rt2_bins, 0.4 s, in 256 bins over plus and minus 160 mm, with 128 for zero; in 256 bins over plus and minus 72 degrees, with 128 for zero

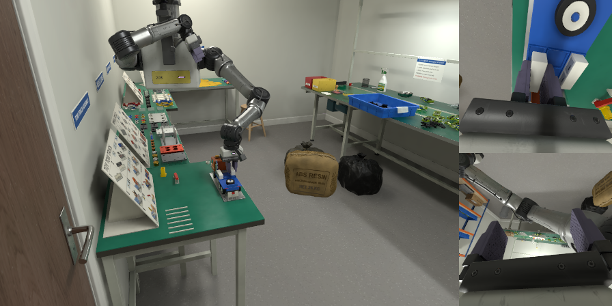R 207 166 533, 16 43 -89, -95 -16 -25, 94. L 563 309 85, 0 0 -100, 24 -97 0, 17. Base. Camera 1739 260 674, -92 3 -40, 4 100 -1

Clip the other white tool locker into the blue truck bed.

0 128 128 128 128 128 128 0 128 129 124 129 127 128 255 128 128 128
